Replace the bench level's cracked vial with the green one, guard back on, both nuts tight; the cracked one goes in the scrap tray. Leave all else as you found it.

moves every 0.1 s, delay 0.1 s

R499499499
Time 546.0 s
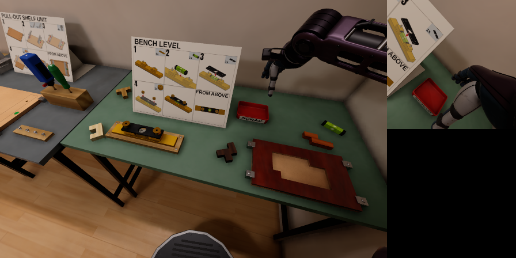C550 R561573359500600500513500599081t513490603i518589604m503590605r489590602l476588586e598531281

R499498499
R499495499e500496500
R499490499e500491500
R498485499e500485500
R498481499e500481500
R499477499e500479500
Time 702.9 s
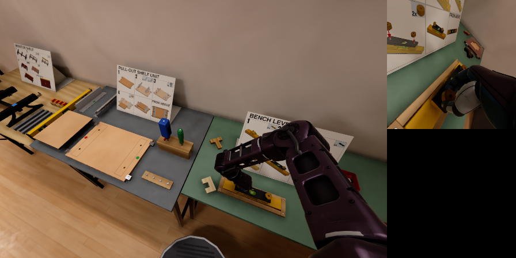C550 R553673315500600500597500477019t512524604i520554605m504556605r492535547l482535543e562575302

hold
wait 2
R499500500
R499501500501504499500
R499501499501525499500
R499501499500548500500
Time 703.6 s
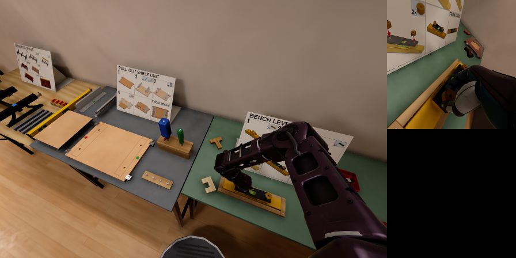C550 R553674315500600500597500475019t512524604i520554605m504556605r492535547l482535543e562576302

R499501499500562501500
R499501499500565501500
R498501499500565500500
R497501499500566500500
R497501499500566500500
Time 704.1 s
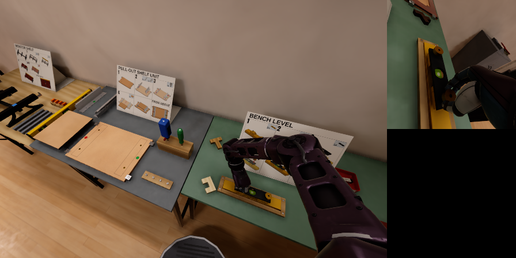C550 R553674315501600500524500403019t512524604i520554605m505557605r492535547l482535543e568584297

R497501499501566501500i498489497m500488496r500501500
R497501500501565501500
R497501500501565501500
R496501501500565500500
R497501501500566500500e542493467
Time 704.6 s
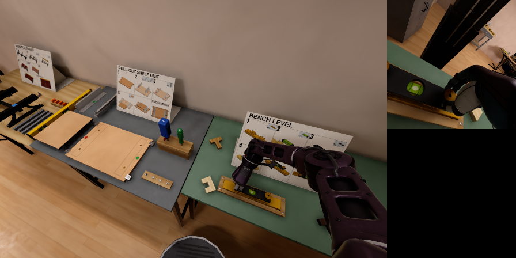C550 R553674315501600500422501437019t513524604i520554605m505556605r492536547l482535543e586585286

R497501502501566501500
R497501502501566501500t500521492m500491496
R497501502501566500500
R496501503501566501500
R496500504501565502500e497478516
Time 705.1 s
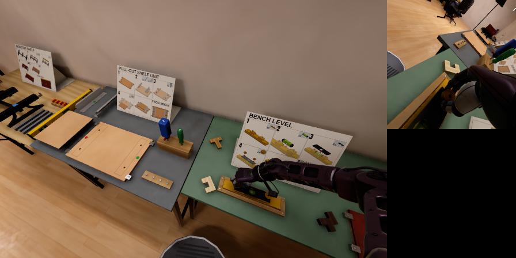C550 R553674315501600499410501543019t513522604i520553605m506555604r492536547l482535543e599577277

R498500504501566501500t501523492i498493497m500493497e497497506
R500501503500565499500e501522486
R501501501500566498500t503525492i499496498m500495498
R501501501500566499500
R501501501500564499500
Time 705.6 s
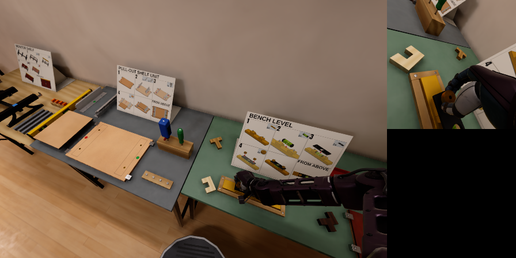C550 R553674316500600500500500600019t511522604i520552604m506555604r492536547l482535543e597585275

R500501501500555500500i498493498m499492497e477525508
R499501500500546500500e475512519
R499502500500541500500t504521493e466489541
R500501500500529499500t502509498i500496499m500496499e469481541
R501500500500514498500t500498500i501499500m501499500
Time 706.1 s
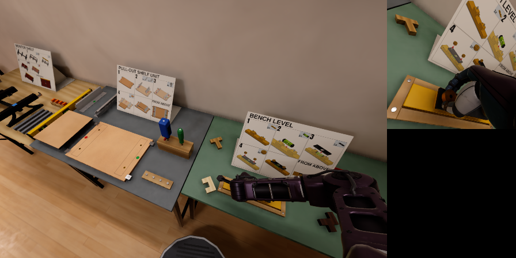C550 R553674316499600500575501566019t511524604i519554605m505556604r492536547l482535543e584587286

Rt500497500i501502500m501502500
R500501499
hold
Rt500498500i500502500m500501500
R499500500500482500500t501496500i500505500m499503500r500498502l500500502
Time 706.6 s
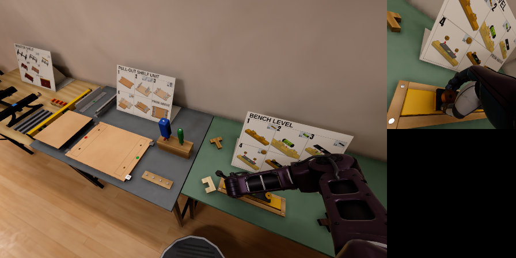C550 R553674315500600500579500561025t511520604i520556605m506558604r492536547l482535543e582586288

R499500500500458500500i500506500m499504500r500498505l500498504e524492485
R499500499499441500500r500499504l501497504e538495468
R500499498500436500500t501499501m500502501r500500503l501498504e542497459
R500498499501434500500r500500502l500500502
R499498499501433500500l500500502e521478489
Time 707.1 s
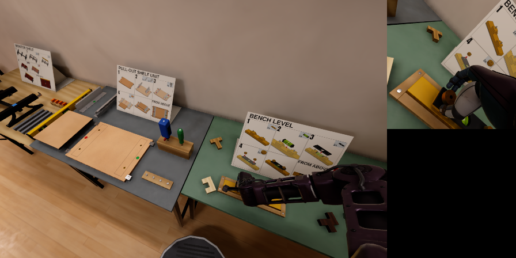C550 R553675315500600499523501597033t512516604i520561605m506562605r492534551l482533547e594584278

R498499500501433501500r500500502
R498500500500434501500t500501500
R500500499499435500500r500500502l500500501
R500499498499435500500
R500499499500435500500
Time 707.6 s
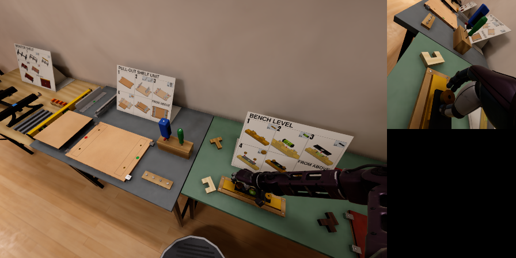C550 R553675315500600500422500562034t512516605i520562605m506562605r492534554l482533549e600577276

R500499499500435500500
R499499500499434500500
R499499500499434499500
R498499500499435499500
R498499499500434499500
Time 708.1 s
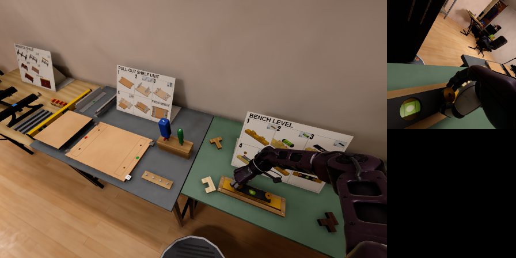C550 R553675315500600500410500456033t512516605i520562605m506562605r492534555l482533550e587582286

R498499499500434500500
R499499500500434499500
R499499500499435499500
R499499500500435499500
R498499499500434499500
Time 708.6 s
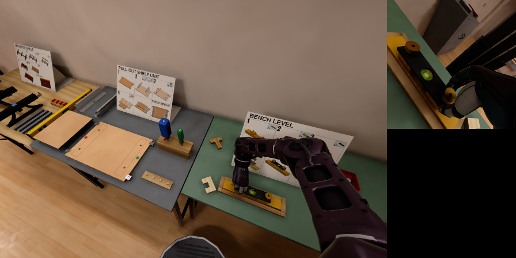C550 R553675315499600500511500401033t512516605i520562605m506562605r492534555l482533550e566582298

R498499499500434499500t500504500i500499501m500497500
R499499499500434499500t500506500i500496501m500495500e492489507
R498499500500435499500t500506500m500494500e501493502
R498500499500453500500t500506500i500493500m500494500
R498500499500478500500t500506499i499496499m499497499
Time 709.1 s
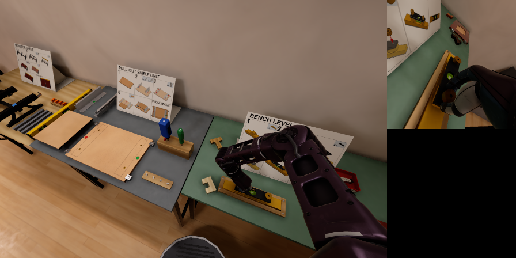C550 R554675315500600500591500458025t512521605i520559606m506559606r492534555l482533550e563578301

Rt501513496i499494498m499494497r500500498l501500499
Rt502521493i499492497m499491496l501500498
Rt501515495i499494498m500493497r500500497
R499499499500507500500t501515495i499493498m500491497l501500498
R499499499500530500500r500500498l500500498
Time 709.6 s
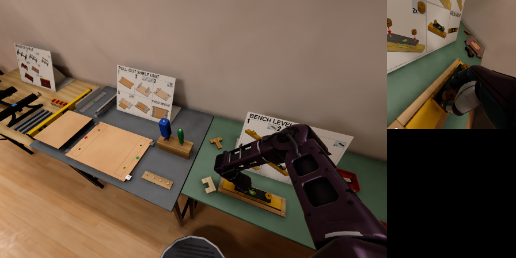C550 R553675315500600500597500476020t513524604i520556605m505558605r492534553l483533548e563577301

R499499499500552500500r500500498
R499499499500563500500t500516495r500500498l500500498
R499499499500565500500t501518494i499491498m500489496r500500498e506511493
R498499499500565500500t501520493i498490497m500488495r500500498l500501498
R498499499500565500500t501521492r500501498
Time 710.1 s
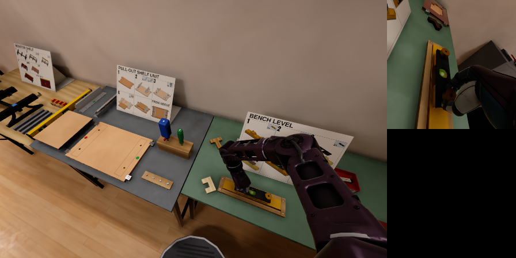C550 R553675315500600500539500408020t513524604i520555605m505557605r492534550l482533545e565584298

R498499499501564500500
R498499500501564500500l500501499
R497499500500564500500t500520493m499488496r499501499
R497499500500564501500t500519493i499490497l500501499
R497499500501565500500t500521493i499489497
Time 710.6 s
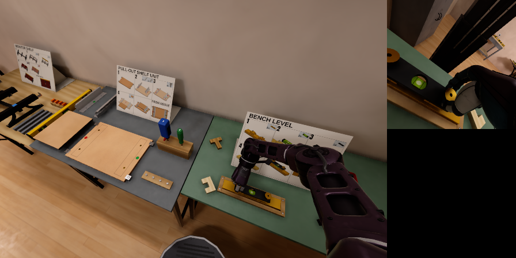C550 R553675315501600499435500424019t514524604i520556605m505557605r492535548l482535543e581586288

R497499501501565500500r500501499
R498499501501564500500t499521492
R498499501501564500500i498491497
R498499502501565501500t499521493i498492498m500490497
R496499503501565502500
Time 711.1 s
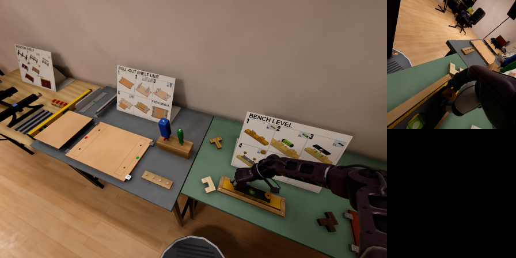C550 R553675315501600499404501527019t513523604i521554605m505556605r492536547l482535543e599580275

R497498503501564502500e498482513
R498498503501564500500t499520494i499495499m500493497e499502501
R500500502500565498500t500518494i499498499m500495497e502525482
R501500501499565498500t500515496i499501500m500497498
R501500501499564499500t501513497m500497499
